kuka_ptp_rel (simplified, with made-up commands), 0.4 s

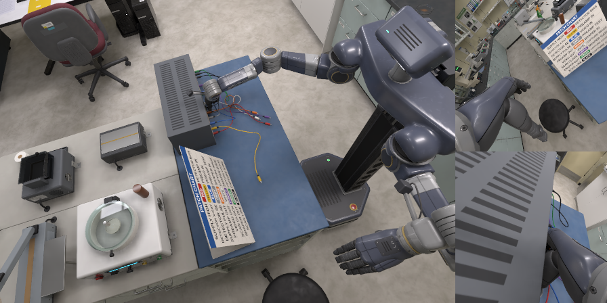R joints 34 84 -83 45 54 -92 113, 644 -402 941, 20 16 -97, -17 -97 -19, 0, tips 14 36 106, 19 56 108, 6 45 62, -10 43 55, -22 42 50. L joints 81 98 -30 86 90 -113 9, 375 432 1261, 0 0 -100, -100 0 0, 96, tips 15 12 123, 21 -106 124, 4 -106 125, -13 -107 122, -28 -104 102. Torso joints 566. Base. Camera 639 438 1994, -2 -47 -88, -96 26 -12

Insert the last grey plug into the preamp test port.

R: PTP_REL {A1 -0.77, A2 0.07, A3 0.11, A4 -1.31, A5 -0.05, A6 0.30, A7 -0.45}
R: GRIP(0.1)
